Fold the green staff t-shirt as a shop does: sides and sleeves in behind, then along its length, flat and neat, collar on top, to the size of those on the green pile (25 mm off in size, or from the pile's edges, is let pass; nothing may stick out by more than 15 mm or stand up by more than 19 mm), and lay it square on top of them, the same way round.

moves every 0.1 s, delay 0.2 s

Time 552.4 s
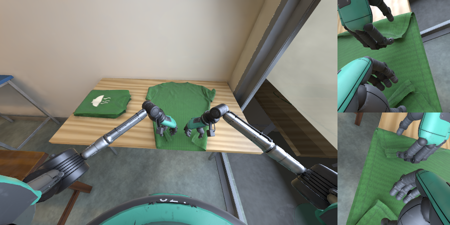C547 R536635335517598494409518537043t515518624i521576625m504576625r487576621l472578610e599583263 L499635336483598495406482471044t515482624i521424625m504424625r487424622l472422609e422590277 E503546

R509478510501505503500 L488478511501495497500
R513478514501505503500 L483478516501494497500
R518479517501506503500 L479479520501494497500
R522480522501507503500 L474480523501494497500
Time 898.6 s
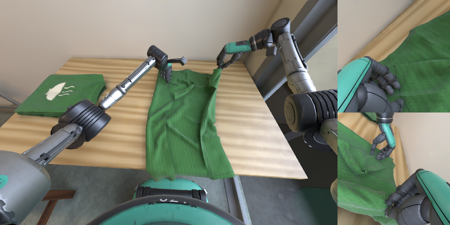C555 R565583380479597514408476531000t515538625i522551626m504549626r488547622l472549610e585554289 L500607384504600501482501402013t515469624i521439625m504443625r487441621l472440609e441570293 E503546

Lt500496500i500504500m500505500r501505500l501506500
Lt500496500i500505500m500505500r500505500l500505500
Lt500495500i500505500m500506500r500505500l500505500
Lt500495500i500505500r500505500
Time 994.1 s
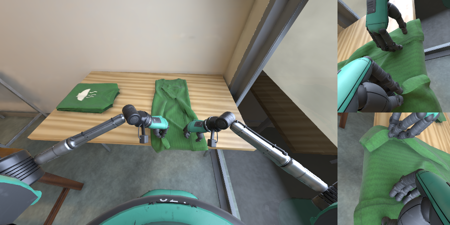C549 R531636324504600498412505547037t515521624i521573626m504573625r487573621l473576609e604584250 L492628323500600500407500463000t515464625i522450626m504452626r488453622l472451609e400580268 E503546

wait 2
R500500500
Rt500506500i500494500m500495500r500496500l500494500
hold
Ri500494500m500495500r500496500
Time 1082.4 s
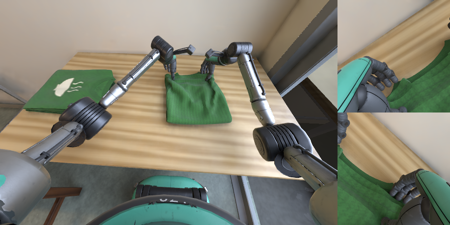C556 R549601381487599500480497598041t515519624i521575625m504575625r488575621l472577609e575577278 L507598379513599501492502400045t515483624i521424625m504423625r487423622l472421609e442569292 E503546

R500500499499499499500t499498501 L501502497
R500501499499499499500 L500504499498500500500
R500500499499500500500 L500505499498500501500
R500500500499500500500 L500505499498500500500
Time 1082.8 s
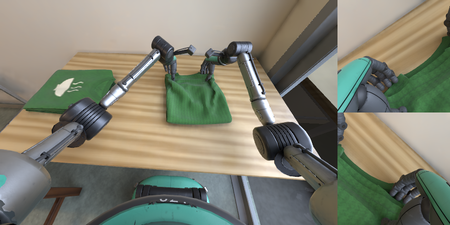C556 R549601381488599499479499598041t515518625i521575625m504575625r488575621l472577609e575577278 L507599377513599498492499400045t515483624i521424625m504423625r487423622l472421609e442570292 E503546

R500500500499500500500 L501504500
Rt500499500 L500503500499500500500
hold
hold
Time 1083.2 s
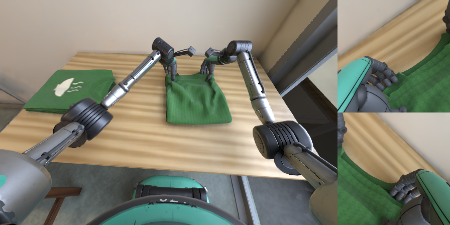C556 R549601381488599497479501598041t515518625i521575625m504575625r488575621l472577609e575576279 L508601377512599495492496400045t515483624i521424625m504423625r487423622l472421609e443570292 E503546

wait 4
R500501500498500500500t500500499
R500502500497500499500 L500501500
R499503500496500499500 L500502500499500500500
R500503500495500499500 L500503500
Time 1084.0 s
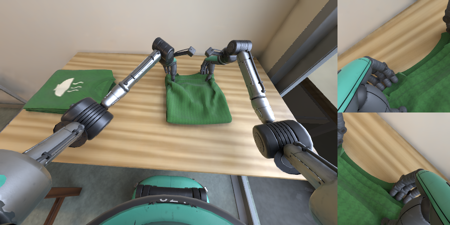C556 R549601381489599495479503598041t515519624i521575625m504575625r488575621l472577609e575575280 L507601377512599495492496400045t515483624i521424625m504423625r487423622l472421609e443569292 E503546

R500503501495500499500 L500502500499500500500
R499503501495500499500r500498500l500499500 L500502500499500500500
R499503500t500504500i500498500m500499500r500495500l500495500
Rt501509499i500496499m500498500
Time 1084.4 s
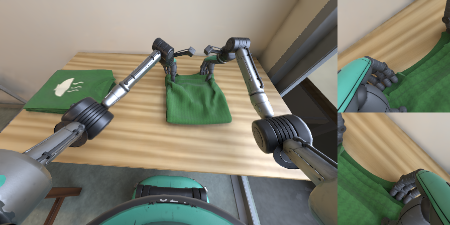C556 R549602381490599488480509597040t515519624i521575625m504574625r488575621l472577609e573572283 L507602377512599494492495400045t515483624i521424625m504423625r487423622l472421609e444569293 E503546

Rt501510499i500495499m500498500
Rt501507499m500498500r500497500l500498500
Rt500502500i500498500l500498500
Rt500499501i500500501m500499501r500497500l500498500
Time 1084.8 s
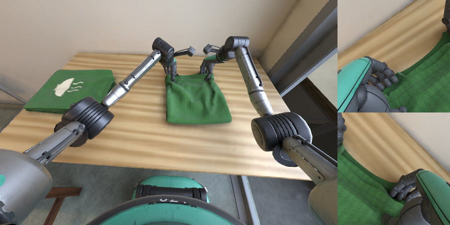C556 R549602381490599487479510597029t516526623i521570624m504572624r488569622l472571609e573572283 L507602377512599494492495400045t515483624i521424625m504423625r487423622l472421609e444569293 E503546

Rl500498500
Rt500499501r500498500l500498500
Ri500499500m500499500r500498500l500497500
Rr500498500 Lm500500501
Rm500499501r500498500
Rm500499501
R501503499t500508498i500495499m500497500 Lt500495500i500505500m500505500r500505500l500505500
Rt502522493i500488497m500493498r500499500l501499500 L500503499m500506500
Rt503536485i499481494m500489497 L500503499499500500500i500505500r500505500l501505500
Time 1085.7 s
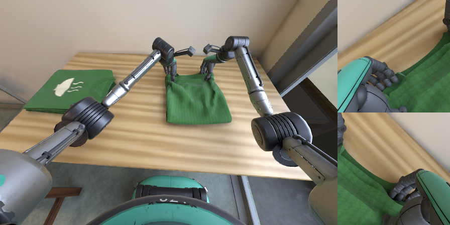C556 R549602381490599487479510597029t516525624i521569625m504570625r488565622l472567609e573572283 L507602377512599494492495400044t515483624i521424625m504423626r487423622l472421609e444569293 E503546

R500503499t504535483i499481493m500489496r500498500l500498500 L501503498t500496500i500505500m500505500r500505500l501505500
R500502499t503525487i499485495m500491497r500496500l500497500 Lt500496500i500505500m500505500r500505500l500505500
R500502499499500500500t503525487i500484494m500492498r500496500l500496500 L500503498499500500500t500495500i500505500m500505500r500505500l500505500
R501502499i500482494r500496500l500496500 Lt500495500i500506500m500505500r500505500l500505500
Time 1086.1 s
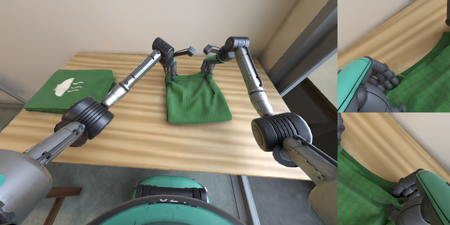C556 R549603381490599487479510597003t517543619i520560623m504561623r488564622l472566609e573572283 L508602377512599493492494401034t515479624i521431626m504430625r487430622l473428609e444569293 E503546

R500502499t503526486i500481493m501491498r500496500l500496500 L500503499498500500500t500494500i500505500m500505500r500505500l500505500
R500502498499500500500t503527485i499480493m501490497r500495500l500496500 L500503499t500494500i500506500m500505500r500506500l500505500
R500502498498500499500i498479492 L500503498498500500500t500493500i500506500m500505500r500506500l500505500
Rt502528484m500490496r500496499l500498500 L500503498498500500500t500492500i500506500m500506500r500506500l500505500
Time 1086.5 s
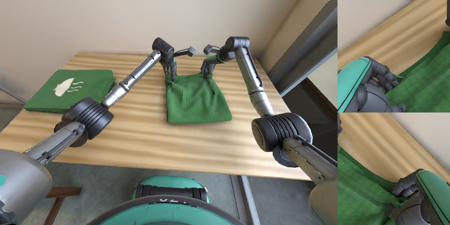C556 R549602380490599487479511597002t518543620i522561624m504560624r487560622l472561609e573572283 L507602377512599492492493401026t515476625i521437626m504435626r487436622l472434609e444569293 E503546

R500502499498500500500t503529483i498478491m500489496r500496499l500498500 L500503498498500501500t500492500i500506500m500506500r500506500l500505500
R501503499498500500500 L500504499498500501500t500491499i500506500m500506500r500506499l500506500
R501503499497500500500t503530483i499477491l500498500 L501504499497500500500t500490499i500507500m500506500r500507499l500506500
Rm501489496r500498500 L500504498497500500500t500495499i500507499m500506500r501506499l500506500
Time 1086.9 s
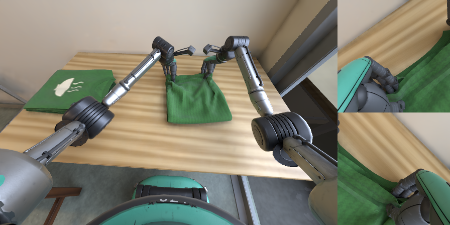C556 R549602380491598484479514597001t518543621i523560625m504558624r487556622l472558609e573572283 L507602376512599490492491401015t515472626i521443626m504440626r487442622l472441609e445568293 E503546

R500502499498500499500t502531482m501489495 L500504498497500500500i500508498m500506499r501506500l500506500
R501503498497500499500t503533482m501487495r500497500l500498500 L500504498497500500500m500507499r500506500l500506500
Rt503533481i490482492 L500504499496500500500m500507499
R501503499497500500500
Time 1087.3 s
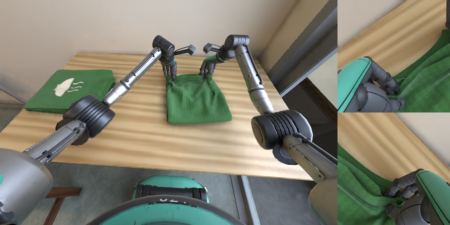C556 R549602379492598482480516597000t517542621i530556624m504559625r487555622l472556609e573570284 L508602376512598486492487401008t516471626i522449626m504445626r488449622l472448610e445568294 E503546

Rt504533481i490481492m501486494r500498500l501499500 L500503499498500501500t500488497i499505498m500502498
Lt502471490i498513494m500505496
Rl500499500 L500503499t504457480i497521489m501509494
Rt505533480i491480491m502485494r501498499l500498500 Lt506454475i496525487m501511494
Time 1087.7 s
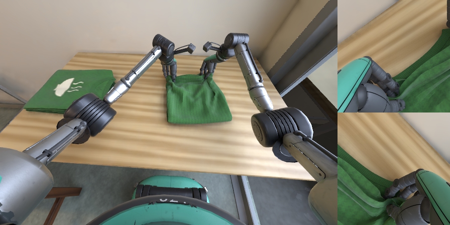C556 R549602379492597479480519596000t516543622i529556625m503559625r487553622l472554609e572569285 L508602375511598483492484402005t516470625i522450625m504449625r487452622l472451609e446567294 E503546

R501504499
Rt506534480i492479490
Ri495477489r500498500 Lt506455475i496526486m503511494
hold
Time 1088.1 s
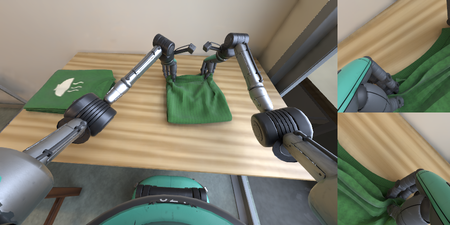C556 R549602379492597479480519596000t514544622i524557626m503558626r488552622l472552609e572569285 L508602375511598483492484402002t515467625i522450626m502450624r487452622l472451609e446567294 E503546

Rm501485493 Lm503511495
Rr500498499 Lt506454475
hold
Ri499475488 Lm503512494
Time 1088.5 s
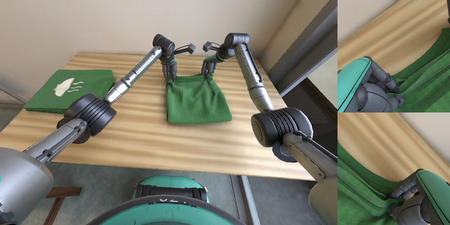C556 R549602379492597479480519596000t512544622i521557626m502558626r487551622l472552609e572569285 L508602375511598483492484402001t515467625i522450626m502451625r487452622l472451609e446567294 E503546

hold
hold
hold
hold
hold
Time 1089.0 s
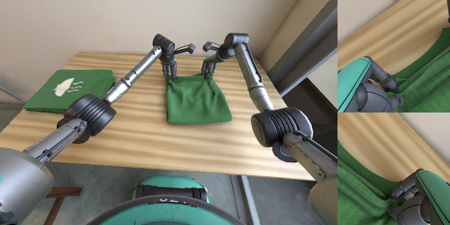C556 R549602379492597479480519596000t512544622i521557626m502558626r487551622l472552609e572569285 L507602375511598483492484402002t516467625i522450626m507450625r487452622l472451609e446567294 E503546

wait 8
R501502499500500500500 L501501500
R502500499501500500500 L501499500500500500500
R502497499 L501496499501500500500
R501494499502500500500 L500494499502500500500
R501492499502500500500 L500492499e494498501
R500491499503500500500l500499500 L500491499501500500500e495497502
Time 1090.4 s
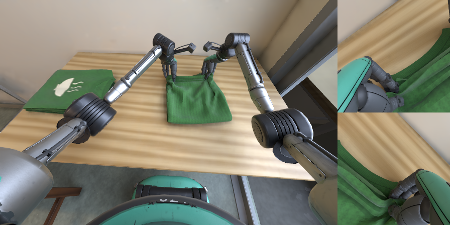C556 R549601378492598480479518596000t512544622i521557626m502558626r487551622l472552609e573570284 L507601375511598484492485401002t516467625i522450626m507450625r487452622l472451609e446567294 E503546

R500491500502500501500 L500490500502500500500e496497501
R500491500502500501500 L500490500
R500490500502500501500 L500491499502500499500
R500492499502500500500 L500492499
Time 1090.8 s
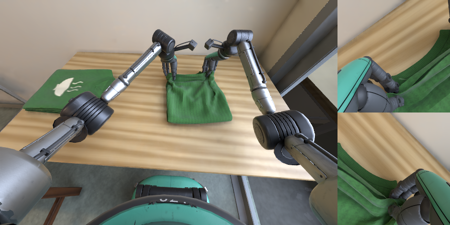C556 R549598378491598483479515597000t512544622i521557626m502558626r487551622l472551609e574570283 L507597375511598487492487401002t516467625i522450626m507450625r487452622l472451609e444566294 E503546

R500493499502500500500 L500493500501500500500
R500495499502500500500 L500494500
hold
R500498500
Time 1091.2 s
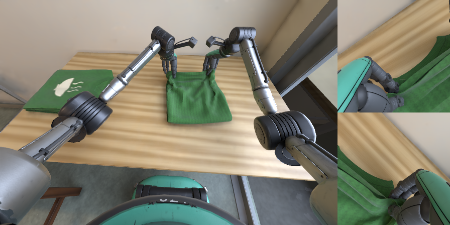C556 R549595378491599486479512597000t512544622i521557626m502558626r487551622l472551609e575571283 L507594375511599488492489401002t516467625i522450626m507450625r487452622l472451609e444565295 E503546

hold
hold
hold
R500502499501500500500 L500501499502500500500
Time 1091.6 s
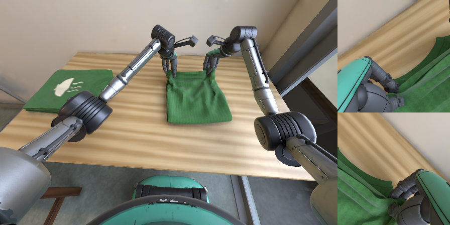C556 R549594378490599487479511597000t512544622i521557626m502558626r487551622l472551609e575571283 L508594374511599488492489401002t516467625i522450626m507450625r487452622l472451609e444565295 E503546

R500504498502499501500 L500503498503500500500
R501506497503499501500 L499505497503499499500
R501506497504499501500 L499507497504499499500
R501506496505499501500 L500507497504499500500
R500506496505499501500 L500507497504500500500
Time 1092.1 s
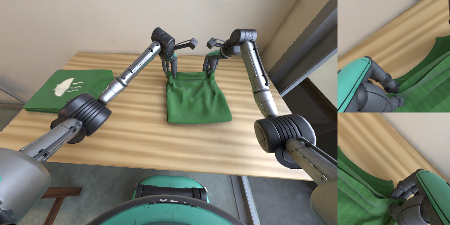C556 R549596378490599490478508597000t512544622i521557626m502558626r487551622l472551609e576574280 L507595374512599492492493401002t516466625i522450626m507450625r487452622l472451609e441568293 E503546

R500506497504500501500 L500506498504500500500
R500505498503500501500 L500505498503499500500
L500502499502499500500
L500501499
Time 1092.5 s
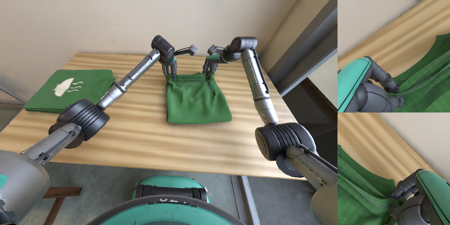C556 R549598377488599496478501597000t512544622i521558626m502558626r487551622l472551609e577578277 L507598373512599498493499400002t516466625i522450626m507450626r487452622l472451609e440571291 E503546

hold
hold
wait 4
R499500502t508534480 L500499502t505455476
R499499505t506525487i499483492m502491495r500504501l499505501 L500499505t503464483i497518491m498507495r500496500l499495501
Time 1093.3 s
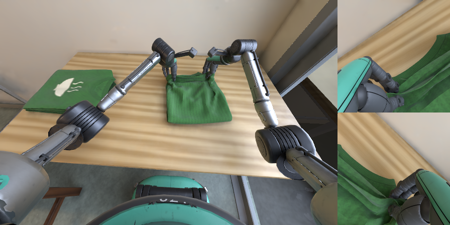C556 R549599377488599497478500597000t512544622i521558626m502558626r487551622l472551609e577578276 L507599373512599499493500400002t516466625i522450626m507450626r487452622l472451609e440571291 E503546

R499499507t504499499i500501498m502505499r500516501l498517502 L500499507t500489495i499494500m498491499r499482502l498482502
R499498508t503476503i500517500m502514500r499527501l500526500 L499499506t499514500i500479501m498474501r500475500l499475501
R499499507t502470503i500520500m501515500r501520499l501520499 L499498506t499522500i500473499m498478500r501475500l501476499
R498498507t501471502i500519500m500517500 L500498506t499526500i499476498m499482499r502486498
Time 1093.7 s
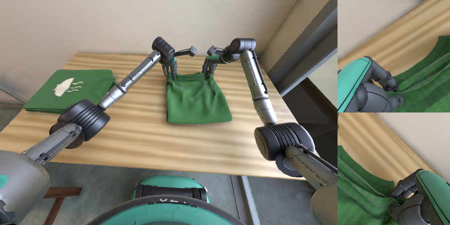C556 R549598379488599497478501597008t515539622i521562625m504564625r487565623l471567611e576576278 L507598375512599499493500400009t516464623i522442626m505439625r486437623l470436611e441570292 E503546

R498498507t500488500i500508500m500509500r501505499l501507499 L500498506t499512500i499489499m499492499r501493499l502492498
R499498506i500502500m500504500 L500498506t500502500i499498500m500496500l501496499
R500499504t500502500i500499500
Rl500501500 Lt500498500
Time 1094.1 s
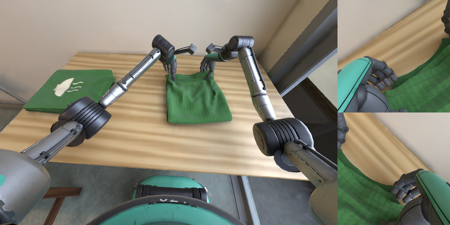C556 R548598382488599497477500597050t515514624i521579625m504579626r488578622l472580609e575574281 L507598378512599499493500400051t515487624i521420625m504421625r488422622l472420609e442568293 E503546

hold
Lm500501500
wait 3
R500501499 L500501499
R500502498499500499500 L501502499499500500500
R501503497498500499500 L501503498498500500500
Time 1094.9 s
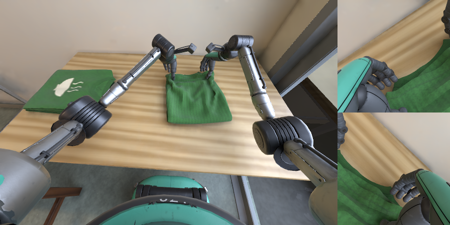C556 R548598382488599497477500597048t515515625i521578625m504579626r488579622l472581609e574574281 L507598378512599499493500400048t515485624i521422625m504422625r488422622l472419609e442568293 E503546

R501503497498500500500 L501503498498500500500
R500504498498500500500 L500504498498500500500
R500504498498500499500 L500505498498500500500
R500504499498500499500 L500505499498500500500
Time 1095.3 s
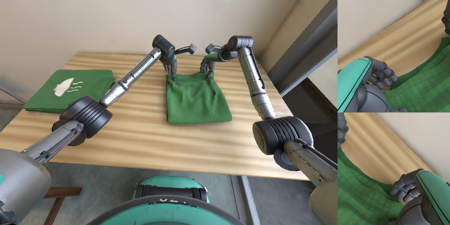C556 R549599381488599495477503597048t515515625i521578625m504579626r488579622l472581609e574574281 L508599378512599497493497400048t515485624i521422625m504422625r488422622l472419609e443568293 E503546

R500505499498500500500 L500505500498500500500
R500505500498500500500 L500505500498500500500
R500505500498500500500 L501505500498500500500
R500505500498500499500 L501504500498500500500
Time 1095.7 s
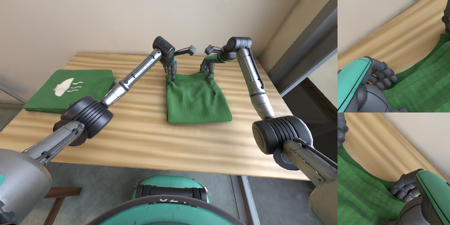C556 R549601381489599492478506597048t515516625i521578625m504579626r488579622l472581609e574574281 L508601377512599494493494400048t515485624i521422625m504422625r488422622l472419609e444568293 E503546

R500505500 L500504500
hold
R500505499t499500500
Lm500499500
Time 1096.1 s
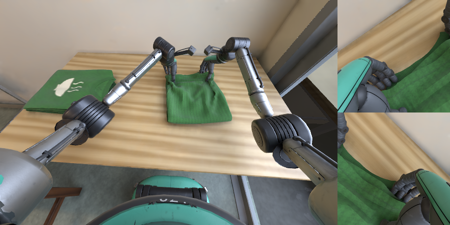C556 R549602382490599490478507597048t515515625i521578625m504578625r488579622l472581609e573573283 L508602378513599492493493400048t515485624i521422625m504422625r488422622l472419609e445568294 E503546

hold
R500505500t500503500i500497500m500498500r500497500l500498500 Lt501497500i500503500m500502500r500503500l500503500
R500505501498500500500t500505500i500495500m500495500r500495500l500495500 L500503502499500501500t501495500i500505500m500504500r500505500l500505500
R499505503497500500500r500495500 L500503503498500501500i500505500r500505500l500505500
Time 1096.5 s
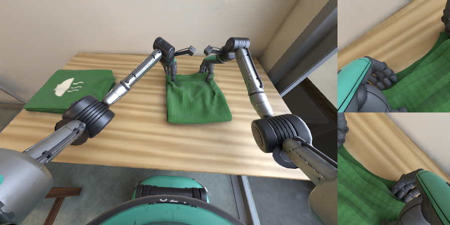C556 R549602382490599490478507597047t515516625i521578625m504578625r488578622l472581609e573573282 L508602378512599492493493400047t515484624i521422625m504422625r488422622l472420609e445568294 E503546

R499504504t500505500i500495500m500496501r500495500l500495500 L501503505498500500500i500505500m500504500r500504500l500505500
R499504504498500500500t500505500m500497501 L500503505498500500500t500495500m500504501l500503500
R500504503t500508499i500497500m500500501r500496500l500495500
Rt502525494i500489498m500496499r500496500l500495500 L500503502t500498500m500499501r500501500
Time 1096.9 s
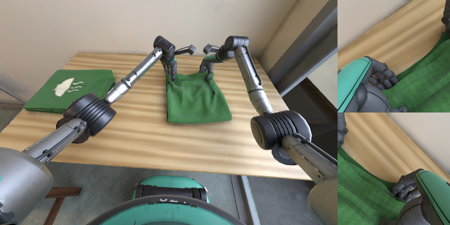C556 R548602383490599488478510597039t515518625i521572625m504572625r488572622l472575609e572571284 L508602379512599489493490401039t515482624i521428625m504428625r488428622l472426609e447566295 E503546

R500504500499500500500t503537488i499483495m500492498r500496500l500495500 L500503501t501485497i500508498m500503499r500506500l500506500
R500504500t502526492i499487497r500496500l500496500 Lt502472492i500515496m500506498
Rt500509498i500495499m500495500r500494500l500495500 Lt502472492i500515496m500507498r500506500l500505500
Rt499499501i500497500r500494500l500495500 Lt501486496i500507499m500505499r500505500l500504500
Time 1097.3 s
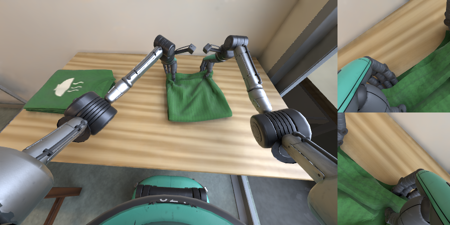C556 R548602383490599487478510597007t517541620i520561623m504565623r488568622l472569609e572570285 L508603379512599489493490401022t516471623i521436624m504431624r488432622l472431609e447566295 E503546

Rt499497502i500498501m500499501r500494500l500495500 Lt500499501i500502501m500503501r500505500l500504500
Rt499496502i500499501r500495499l501496500 Lt499503502i500501501m500501501r500504500l500504500
Rt499495502 Lt499504502m500502501r500504500l500504500
Rr500497499l500497500 Lr500505499l500504500
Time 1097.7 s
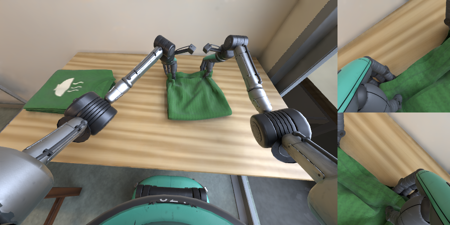C556 R548602383490599487478510597010t517538622i521561625m504563624r488562622l472563609e572570285 L508603379512599489493490401011t516464621i521439624m504435624r488437622l472436609e447566295 E503546

R500504500 L500502500499500500500t499501501i500502500m500502500
R500504501498500499500t499498501m500499501r500498500 L500502502498500500500t500495499i500504499m500503499
R499504503497500499500 L500503504497500500500i500505499m500503499l500501500
R499504505496500499500i500499500 L500503505496500500500r500503500l500502500
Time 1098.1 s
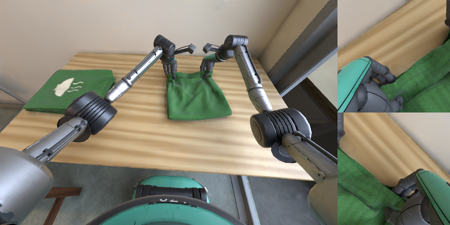C556 R548602383490599486478511597011t517536622i521561625m504563624r488559621l472560609e571569285 L508603380512599488493489401012t516465622i521440624m504437625r487441622l472439609e448565295 E503546

R499504505496500499500r500498500 L500502505496500501500t499498500i500502500m500502500
Rt499499500l500499500 L500502504t499499500i500501500
Rt499500500 Lt499500500
Rt499500500 Lt499500500r500502500l501501500
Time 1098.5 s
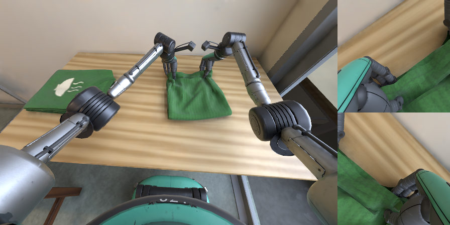C556 R548602385492598482478516596012t516533623i521560625m504561624r488558622l472560609e569565288 L508603381511598483493484402012t516467623i521442625m504439624r487442622l472441609e451562297 E503546

Rt499500501 Lt499500500i500500501
Rt499499501 Lt499501501i500499501m500499501
Ri500501501
Rm500501501r500499500l501499500 Lm500500501l500501500
Rt499500500 Li500501500m500501500r500502499
Ri500499500r500498500 Lt499499500l500502500
Rt499505499i500497499m500499500l500499500 Lt499495499i500503499m500502500
R500504501498500500500t501518494i500491497m500496499 L499503501499500500500t501481494i499510496m500505498r500502500
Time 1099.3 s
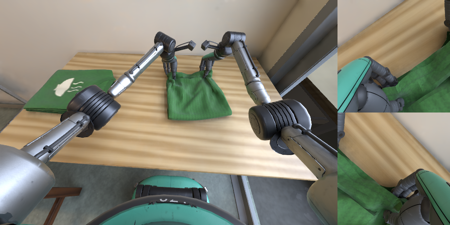C556 R548602385492598482478516596013t516532624i521560625m504560625r488557622l473558609e569565288 L508602381511598483493484401013t516469624i521442625m504440625r487445622l473444609e451562297 E503546

R500504502t503532486i499484493m500492497 L499503502498500500500t503468486i499517493m501509496
R500505502497500499500t504539480i499480491m500490496 L500503503497500500500t504461479i499521490m501511495
R500504502t504536480r500498500l500499500 L500503503l500501500
R500504502t504536480i500480491m501491496 Lt504463480m500510496r501503499
Rt504536480i499479491m501490496r500497499l500498500 Li501521491m500511496
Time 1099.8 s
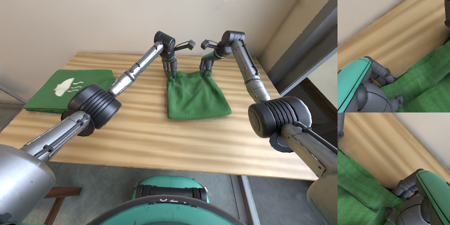C556 R548602385492598479478519596004t516538623i520557624m504557624r487556622l472557609e568563290 L508602382512597481493481402005t516463623i519444624m504442624r487445622l473444609e452560297 E503546

Rl500498500 Li502522490r500504499l500502500
Rt505537479i502478491r500497499l500498500 Lt505463479i501523490m501512495
Rt504537479i498478490m500489496r500497500l500498500 Lt505462479i499524489m501512495r500505499l500502500
Rt504538479i497478490r500497500 Ll500502500
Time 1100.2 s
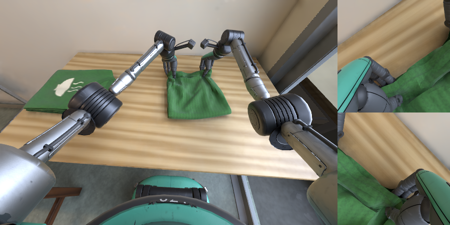C556 R548602386493598479478519596003t517538623i522557625m504557624r487555622l472555609e568562291 L508602382512597481493481402005t516463623i520444625m504443625r487446622l473446609e452560297 E503546

Rm501489495r500497500l500498500 Lt505461479m501513495
Rt504539478i497477490 Lt504460478i497524489r501504499l500502500
Ri498477489m501489495r501497499 Lm500513494
Ri499476489 Lr501504499
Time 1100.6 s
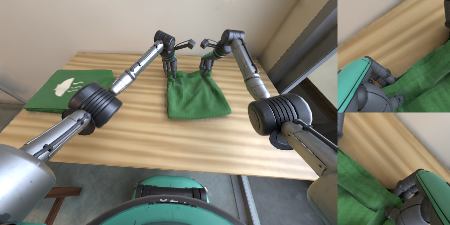C556 R548602386493598479478519596003t517538623i521556625m504556625r487553622l472553609e568562291 L508602382512597481493482402004t517463624i522445625m505444625r487447622l473448609e452560297 E503546

R500505500499500500500m500488495l500499500 Lt504459477i497524488l500501500
Li497525488m501513494r500504499
Rt505540478
Rt505540477r500497500
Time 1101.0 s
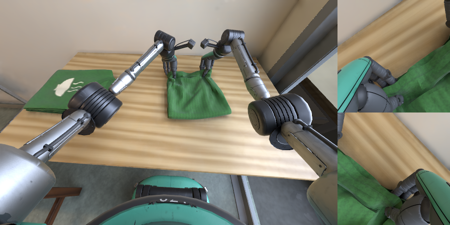C556 R548602386492597479478519596002t516538623i520556625m503555625r488552622l472552609e568562291 L508602382512597481493482402004t517464624i522445626m503444625r487448623l472450609e452560297 E503546

Ri499476488 Lt504458477m502514493r501504499l500501500
R501504500500500500500i499475488m502488494l500499500 L499502500i498526487
R501501500501500500500 L499500500
R500499500 L499497500501499500500r502509496
R500496499502500501500 L500495500502499500500t504458476
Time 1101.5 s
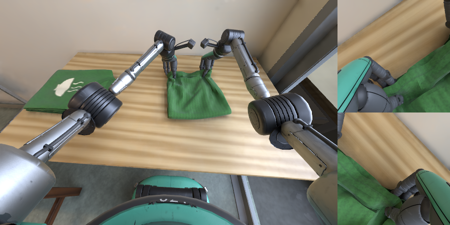C556 R548602386492597479478519596002t517538624i522556626m503555625r487551623l472551609e568562290 L508602382512597481493482402004t517463624i521445626m505444626r487449623l472451609e452560297 E503546

R500492499 L499492499503500500500
R500490498503500501500 L500490499
R500489499503500500500r500498499 L500489499502500500500
R500490498502500500500t504540477 L500489499503500500500
